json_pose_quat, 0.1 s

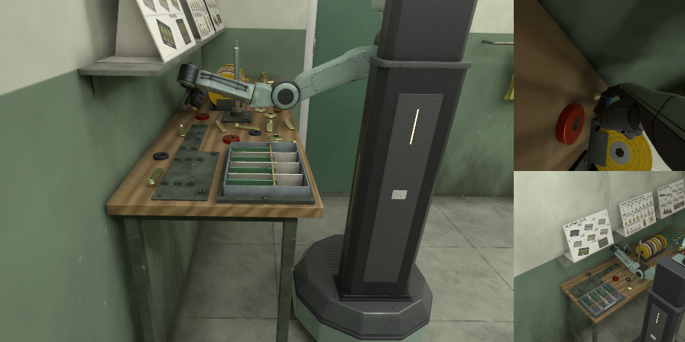R 273 673 31, 53 -55 -64, 73 68 3, 0, tips 41 93 113, 36 133 145, 7 48 78, -14 45 71. Base. Camera -1164 485 407, 90 -2 -43, -1 -100 2
{"arm": {"position": [0.273, 0.673, 0.031], "rotation": [0.394, 0.368, 0.827, -0.159], "gripper": 0.000, "thumb": [0.041, 0.093, 0.113], "index": [0.036, 0.133, 0.145], "middle": [0.007, 0.048, 0.078], "ring": [-0.014, 0.045, 0.071]}, "base": [0.000, 0.000, 0.000]}

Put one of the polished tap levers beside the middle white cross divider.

{"arm": {"position": [0.257, 0.672, 0.029], "rotation": [0.395, 0.367, 0.828, -0.155], "thumb": [0.042, 0.093, 0.113], "index": [0.038, 0.131, 0.145], "ring": [-0.014, 0.045, 0.072]}}
